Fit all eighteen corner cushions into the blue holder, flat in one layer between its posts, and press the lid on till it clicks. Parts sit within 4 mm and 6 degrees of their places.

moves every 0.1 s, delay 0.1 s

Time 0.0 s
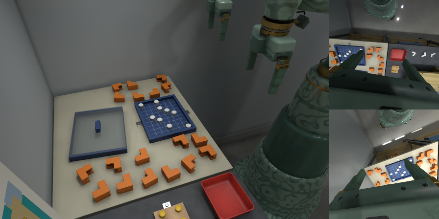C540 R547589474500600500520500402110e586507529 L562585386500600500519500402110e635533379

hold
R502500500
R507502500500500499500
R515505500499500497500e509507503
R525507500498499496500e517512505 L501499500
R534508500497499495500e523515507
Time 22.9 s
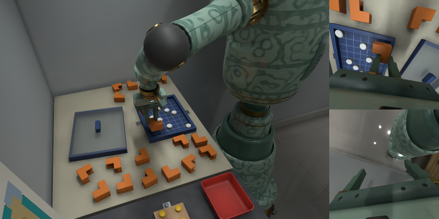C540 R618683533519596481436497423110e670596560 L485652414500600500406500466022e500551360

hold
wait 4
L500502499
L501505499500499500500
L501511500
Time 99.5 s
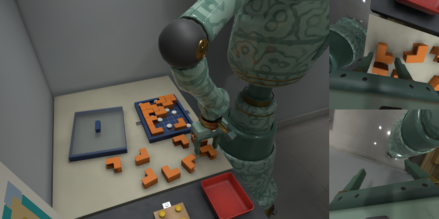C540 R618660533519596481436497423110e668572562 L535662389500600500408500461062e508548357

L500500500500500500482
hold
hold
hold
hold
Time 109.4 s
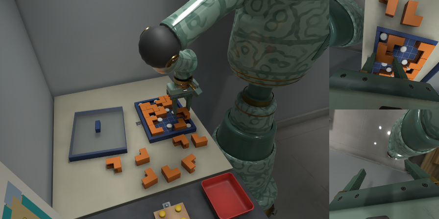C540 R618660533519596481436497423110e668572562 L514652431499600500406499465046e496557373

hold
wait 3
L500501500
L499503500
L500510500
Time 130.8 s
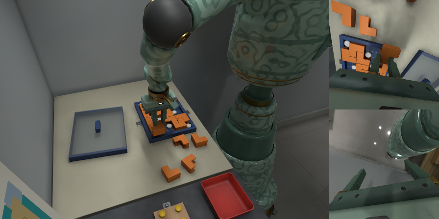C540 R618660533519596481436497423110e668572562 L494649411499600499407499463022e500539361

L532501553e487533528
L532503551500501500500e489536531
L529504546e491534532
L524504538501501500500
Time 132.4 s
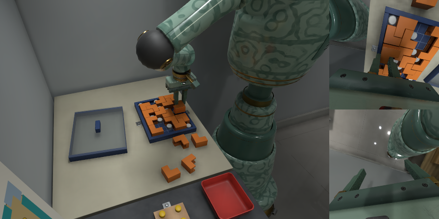C540 R618660533519596481436497423110e668572562 L513652443499600500406499466022e493563382

L500516500
L501518500
L501515500
L500509500
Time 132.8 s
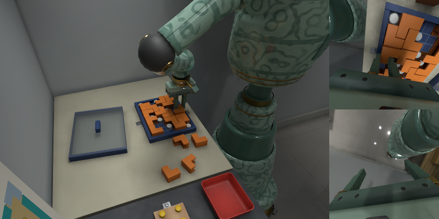C540 R618660533519596481436497423110e668572562 L513658443499600500406499466022e494566383

L500503499500500500509
L500500500
hold
hold
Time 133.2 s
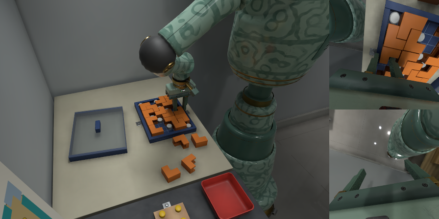C540 R618660533519596481436497423110e668572562 L513660443499600500406499466031e495567384

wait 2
L500485500
L500472498500501500506
L501477492500505500500
L503490482500510500500
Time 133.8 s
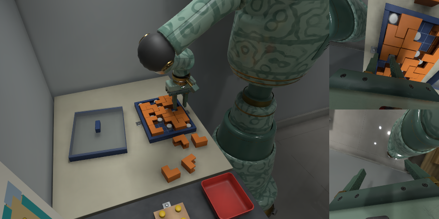C540 R618660533519596481436497423110e668572562 L513656443499600500406499466033e494564382

L504497466500519500500
L505498452500527500500
L507500444500531500500
L508502441500533500500
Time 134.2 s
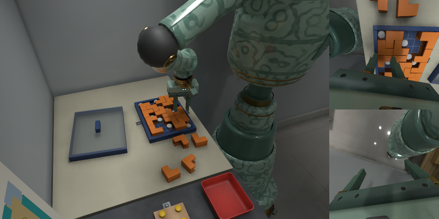C540 R618660533519596481436497423110e668572562 L515652430499600500400499491037e496556373

L508504440500534500500
L507504441500534500500
L507506441500534501500
L507507441500533501500
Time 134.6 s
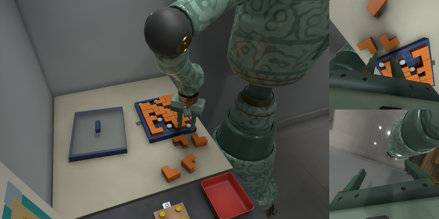C540 R618660533519596481436497423110e668572562 L518653405500600500408500539037e501543361

L506508447500530500500
L505507456500525500500
L504506471500516500500
L502504484500509500500
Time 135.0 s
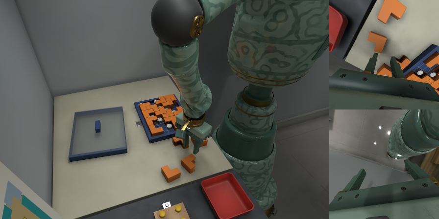C540 R618660533519596481436497423110e668572562 L521657383500600501433499574037e505536356

L501502493
hold
hold
hold
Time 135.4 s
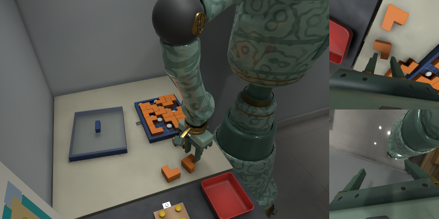C540 R618660533519596481436497423110e668572562 L521658379500600501439499579037e505535356

hold
hold
hold
L499500501
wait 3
L499503500
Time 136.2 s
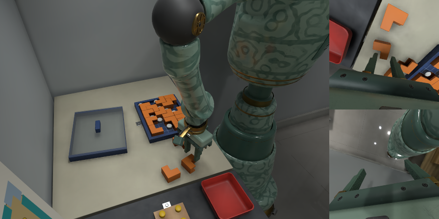C540 R618660533519596481436497423110e668572562 L521658379500600501439499579037e505536356

L499507500500501500500
L499510500
L500511500
L500507500
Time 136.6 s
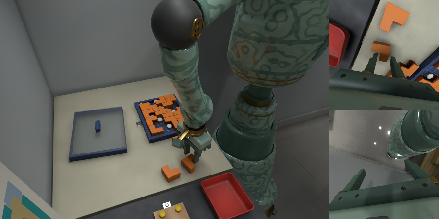C540 R618660533519596481436497423110e668572562 L521661379500600501439499580037e505538357

hold
hold
L500500500500500500483
hold
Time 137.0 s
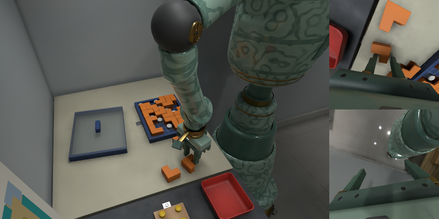C540 R618660533519596481436497423110e668572562 L521662379500600501439499580036e504540357

hold
hold
L500500500500500500497
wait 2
L500479500
L499462501
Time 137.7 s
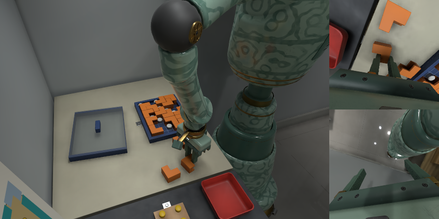C540 R618660533519596481436497423110e668572562 L521662379500600501439499580022e504540357

L496467507500501500500
L492485516500503500500
L483494529500506500500
L476495541500508500500
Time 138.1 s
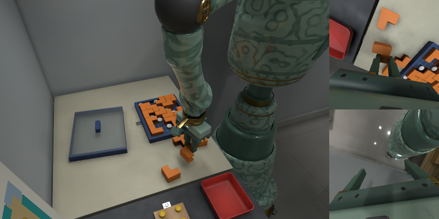C540 R618660533519596481436497423110e668572562 L519651382499600500441499581022e506530355

L473496549500509500500
L472498551500510500500
L471500552501510500500
L471502550501510500500e485526520
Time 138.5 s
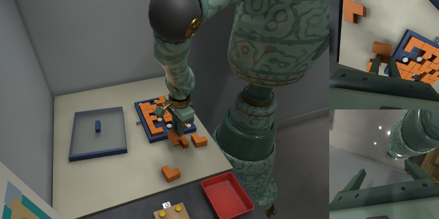C540 R618660533519596481436497423110e668572562 L508650401500600500452500587022e503536358

L474504545500509500500e483524523
L478504538500507500500
L486504526500504500500
L492503514500502501500
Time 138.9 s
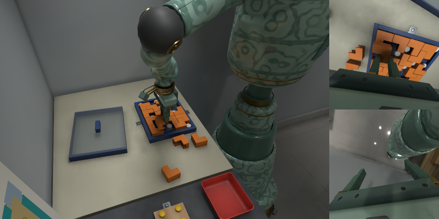C540 R618660533519596481436497423110e668572562 L497651420500600500463500593022e496546367

L497502506
hold
L500500500
hold
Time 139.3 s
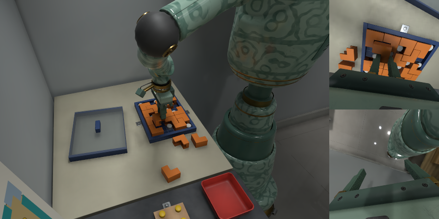C540 R618660533519596481436497423110e668572562 L495652424499600500465499594022e495548369

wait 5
L501499499
L501499499500501499500
hold
L500500500500500500500
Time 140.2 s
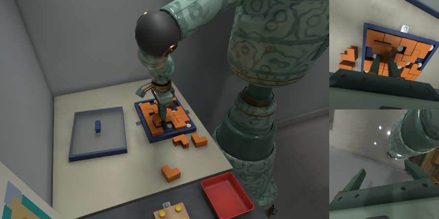C540 R618660533519596481436497423110e668572562 L495652423500600500465500594022e495548369

hold
L500500500
L500501500
L501504500500501500500
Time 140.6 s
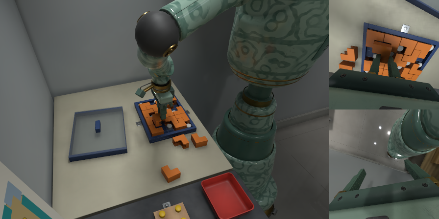C540 R618660533519596481436497423110e668572562 L495652423500600500465500594022e495548369

L501510500
L500516499
L500517499
L500515500
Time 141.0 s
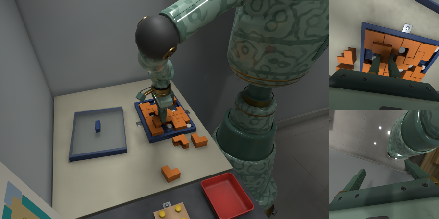C540 R618660533519596481436497423110e668572562 L495656423500600500466500594022e495551371

L500509500
L500504500500500500509
hold
hold
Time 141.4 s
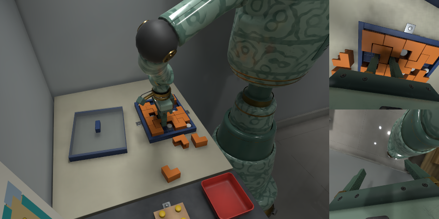C540 R618660533519596481436497423110e668572562 L495660423500600500466500594031e495553372

hold
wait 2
L500485500
L501472499500500500506
L502476493
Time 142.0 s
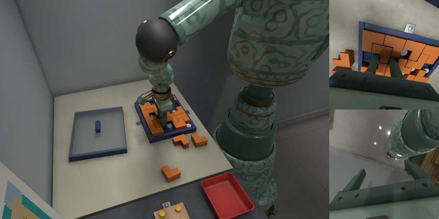C540 R618660533519596481436497423110e668572562 L495660423500600500466500594031e495552372

L504489484500499500500
L506497469500497500500
L509499456500496500500
L510500448500496500500
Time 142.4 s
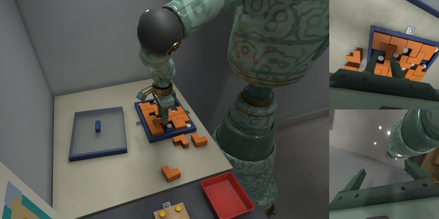C540 R618660533519596481436497423110e668572562 L497652417500600500464500593037e497545365

L511501446500496500500
L511503445500496500500
L511505445500496500500
L511506445500496500500
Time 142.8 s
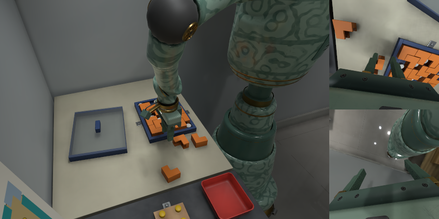C540 R618660533519596481436497423110e668572562 L501653394500600500459500591037e503535358

L511507446500496500500
L510507451500497500500
L508507459500497500500
L506506473
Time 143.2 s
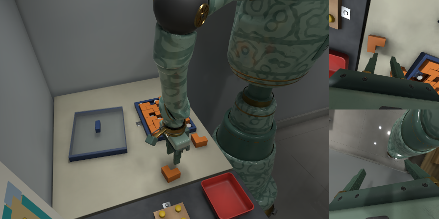C540 R618660533519596481436497423110e668572562 L506656372500600501454499589037e506530355

L504504486
L502502494
hold
hold
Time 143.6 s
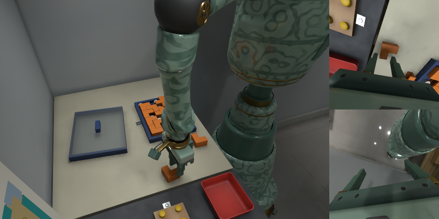C540 R618660533519596481436497423110e668572562 L508658364500600501453499588037e506530355

hold
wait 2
L500503500500499500500
L499507499
L499510499500499500500
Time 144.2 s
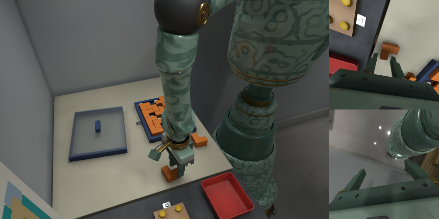C540 R618660533519596481436497423110e668572562 L508659364500600501452499588037e506531355

L500510500
L501507501
hold
hold
